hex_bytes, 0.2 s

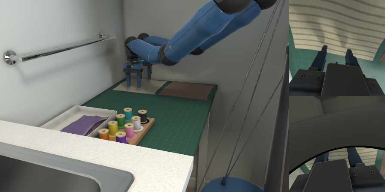R -9 402 1427, 0 100 0, 93 0 -36, 50. L -69 402 1273, 0 100 -1, 93 0 -36, 50. Base. Camera 437, -1 35 94, 100 3 0

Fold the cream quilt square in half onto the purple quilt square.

8157FE85980080080078A81F80885280080080076E800800800
